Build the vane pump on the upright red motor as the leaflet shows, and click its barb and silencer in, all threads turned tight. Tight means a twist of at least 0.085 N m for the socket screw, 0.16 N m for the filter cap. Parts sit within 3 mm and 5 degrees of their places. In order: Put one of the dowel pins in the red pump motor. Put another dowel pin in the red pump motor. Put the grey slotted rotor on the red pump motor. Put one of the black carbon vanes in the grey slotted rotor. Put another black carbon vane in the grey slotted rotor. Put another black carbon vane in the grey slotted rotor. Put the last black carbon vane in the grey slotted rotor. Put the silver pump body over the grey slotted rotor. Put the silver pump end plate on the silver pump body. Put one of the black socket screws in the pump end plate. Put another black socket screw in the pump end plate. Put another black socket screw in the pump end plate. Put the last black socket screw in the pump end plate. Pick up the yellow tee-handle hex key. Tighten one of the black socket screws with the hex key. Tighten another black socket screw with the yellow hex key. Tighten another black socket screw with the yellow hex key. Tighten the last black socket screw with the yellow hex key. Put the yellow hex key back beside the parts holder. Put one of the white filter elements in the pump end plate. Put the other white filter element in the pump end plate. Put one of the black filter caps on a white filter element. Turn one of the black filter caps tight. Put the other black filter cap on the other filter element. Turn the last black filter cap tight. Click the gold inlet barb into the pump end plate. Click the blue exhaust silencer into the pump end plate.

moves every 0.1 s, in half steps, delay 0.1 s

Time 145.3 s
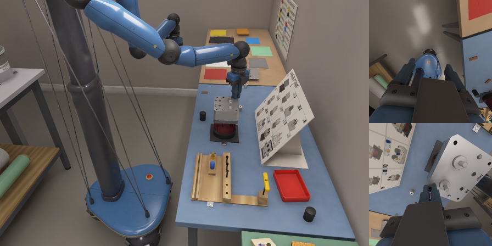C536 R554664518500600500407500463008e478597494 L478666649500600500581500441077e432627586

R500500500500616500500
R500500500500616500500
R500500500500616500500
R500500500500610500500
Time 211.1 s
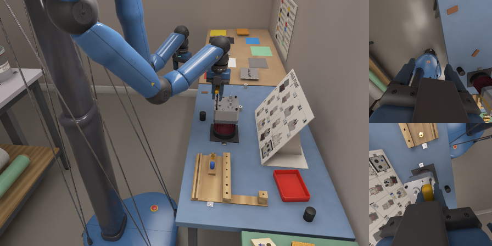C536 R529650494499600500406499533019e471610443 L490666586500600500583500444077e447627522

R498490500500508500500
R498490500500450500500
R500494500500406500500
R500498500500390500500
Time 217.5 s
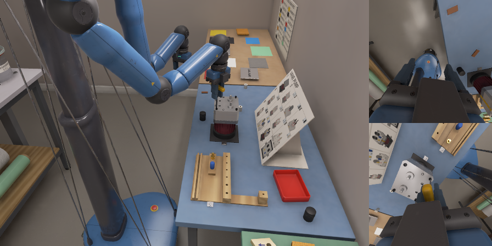C536 R528649494500600499427499432019e471610444 L490666586500600500583500444077e447627522

R500500498500386500500
R500498498500386500500
R500498500502386500500
R500500500500386500500
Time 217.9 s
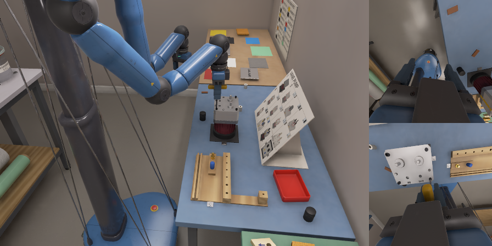C536 R528649494501600500506500400019e470611443 L490666586500600500583500444077e447627522

R500500500500388500500
R500500500500388500500
R500500498500386500500
R498498498500386500500
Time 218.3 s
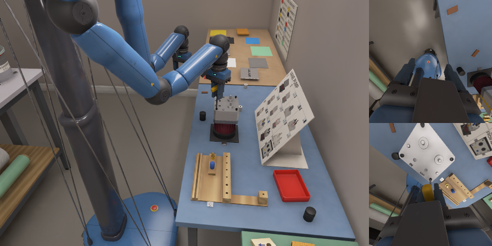C536 R529649494501600500580500440019e470611443 L490666586500600500583500444077e447627522

R498498500500386500500
R500500500500386500500
R500500500500386500500
R500500500502386500500
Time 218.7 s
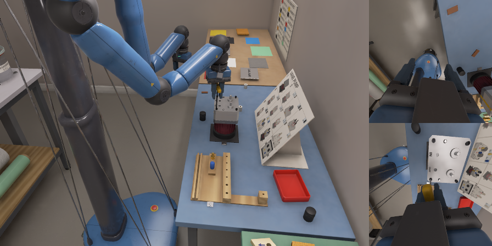C536 R528649494500600501597500524019e470611443 L490666586500600500583500444077e447627522

R500498500502388500500
R500498500500388500500
R500500500500386498500
R500502500500394498500
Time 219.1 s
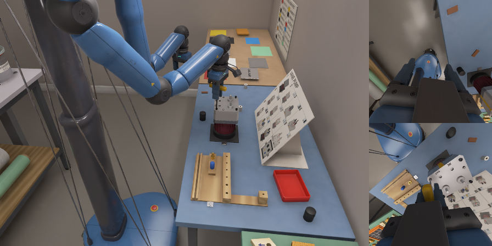C536 R528649494499600501544499590019e471611443 L490666586500600500583500444077e447627522

R500506500500436500500
R500508500500478500500
hold
hold
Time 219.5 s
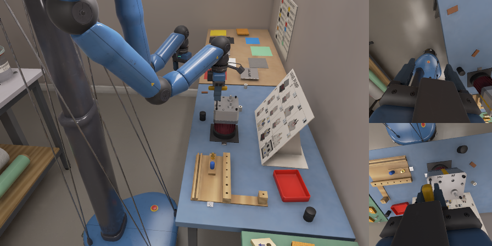C536 R529650494499600501506500600019e471611443 L490666586500600500583500444077e447627522

hold
R498500500500548500500
R500500500500596500500
R500500500500612502500
R500500500500612502500
